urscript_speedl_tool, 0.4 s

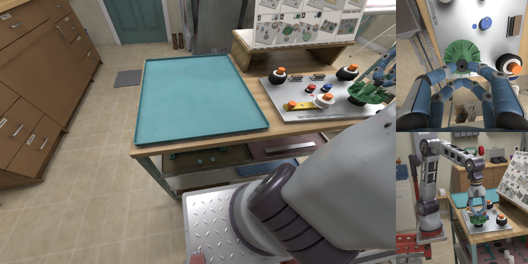R 555 221 343, 0 100 0, 4 0 100, 18, tips 18 -16 146, 18 17 146, -18 5 145, -18 -4 145. Base. Camera 317, 0 81 58, 100 0 0

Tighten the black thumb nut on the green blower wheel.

speedl(in_tool([0.007, -0.022, -0.001, 0.00, 0.00, 1.29]), a=5)
rq_move(250)
set_thumb([0.000, -0.019, 0.015])
set_index([0.000, 0.024, 0.023])
set_middle([0.000, 0.023, 0.026])
set_ring([0.000, -0.023, 0.028])
set_base([0.000, 0.000, 0.000])
